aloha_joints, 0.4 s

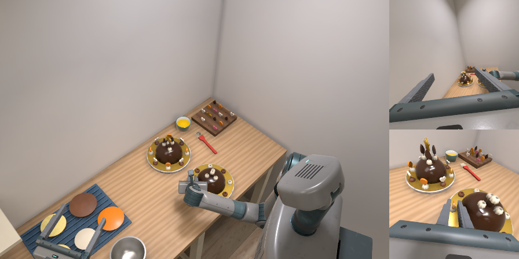R joints 1 7 -13 112 -43 -99 -110, 498 -383 941, 28 -71 -64, -93 -37 0, 20. L joints 44 28 -14 86 -68 77 -59, 684 135 1337, 11 -99 -7, -99 -10 -8, 128. Torso joints 932. Base. Camera 207 482 2342, 21 -63 -75, -93 -37 5
[0.771, 0.486, -0.238, 1.496, -1.180, 1.349, -1.034, 1.00, 0.010, 0.124, -0.231, 1.950, -0.751, -1.721, -1.914, 0.16, 0.932, 0.000, 0.000, 0.000]

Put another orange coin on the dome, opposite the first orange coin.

[0.771, 0.486, -0.238, 1.497, -1.180, 1.349, -1.034, 1.00, 0.008, 0.113, -0.200, 2.083, -0.757, -1.771, -2.047, 0.16, 0.932, 0.000, 0.000, 0.000]
